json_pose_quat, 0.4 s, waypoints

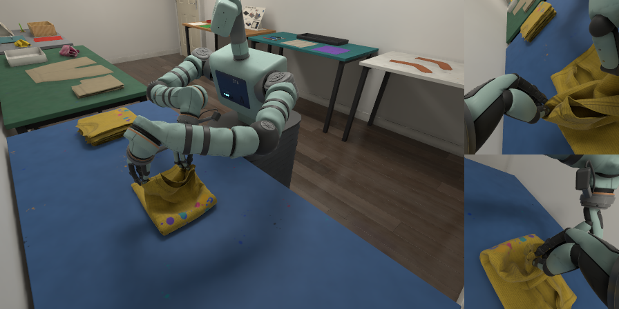R 505 220 122, 1 20 -98, 94 33 8, 0, tips 14 38 102, 19 49 106, 4 45 105. L 637 195 116, 0 9 -100, -17 98 8, 0, tips 11 -36 102, 17 -45 105, 3 -45 104. Base. Camera 807 759 582, -54 -61 -57, -75 66 0
{"right": {"position": [0.505, 0.220, 0.122], "rotation": [0.056, -0.572, -0.814, -0.086], "gripper": 0.000, "thumb": [0.014, 0.038, 0.102], "index": [0.019, 0.049, 0.106], "middle": [0.004, 0.045, 0.105]}, "left": {"position": [0.637, 0.195, 0.116], "rotation": [0.006, -0.087, 0.995, 0.043], "gripper": 0.000, "thumb": [0.011, -0.036, 0.102], "index": [0.017, -0.045, 0.105], "middle": [0.003, -0.045, 0.104]}, "base": [0.000, 0.000, 0.000]}

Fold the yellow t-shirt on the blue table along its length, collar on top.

{"right": {"position": [0.500, 0.248, 0.123], "rotation": [0.057, -0.559, -0.823, -0.086], "thumb": [0.016, 0.062, 0.089], "index": [0.017, 0.029, 0.096], "middle": [0.004, 0.036, 0.100]}, "left": {"position": [0.632, 0.228, 0.116], "rotation": [0.004, -0.101, 0.994, 0.043], "thumb": [0.016, -0.060, 0.089], "index": [0.016, -0.027, 0.095], "middle": [0.004, -0.038, 0.100]}, "base": [-0.001, -0.014, -0.032]}
